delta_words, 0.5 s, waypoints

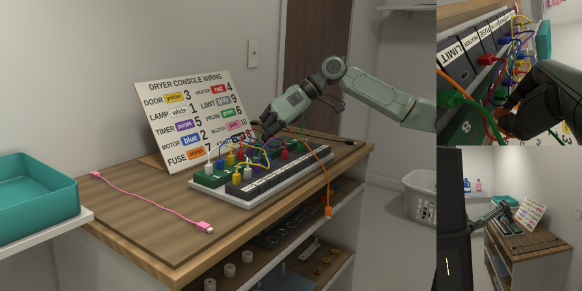R 150 315 1040, -47 76 45, -66 4 -75, 2, tips 20 41 149, 21 71 150, 8 54 76, -13 51 67. Base. Camera 1267, 0 32 95, 100 0 0

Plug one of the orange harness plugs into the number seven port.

R right 0 close 2t504534486i507467484m500500500r500500500 B500500500
